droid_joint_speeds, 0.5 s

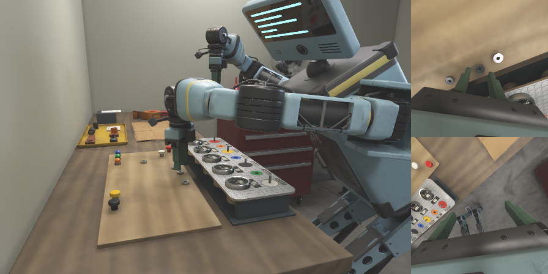R joints 155 58 -86 102 -65 115 -117, 448 -324 1077, 0 0 -100, -22 -98 0, 110. L joints 131 17 -94 77 97 -89 36, 588 71 862, 0 -1 -100, -40 -92 1, 38. Torso joints 299. Base. Camera 544 912 1152, -4 -97 -24, -100 4 0

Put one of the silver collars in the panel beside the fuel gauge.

[0.00, 0.00, 0.00, 0.00, 0.00, 0.00, 0.00, 0.00, -0.06, -0.03, -0.03, -0.04, -0.06, 0.04, -0.01, 0.66, 0.000, 0.000, 0.000, 0.000]
